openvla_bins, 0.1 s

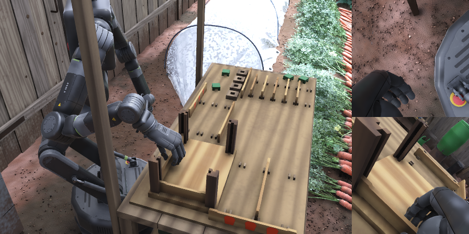R -16 131 1122, 5 82 57, 99 6 -16, 16, tips 16 32 125, 22 62 126, 4 62 125, -13 62 121, -27 62 110. L -205 98 2061, -64 67 39, -76 -49 -42, 42, tips 15 -18 125, 21 -75 125, 4 -75 125, -12 -76 122, -27 -78 109. Base. Camera 1672, -1 -82 -57

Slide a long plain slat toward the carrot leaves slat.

128 128 128 128 128 128 41 128 128 128 128 128 128 128 128 128 128 128 128 128 128 128 128 128 128 128 128 128 110 128 128 128 128 128 128 128 128 128 128 128 128 128 128 128 128 128 128
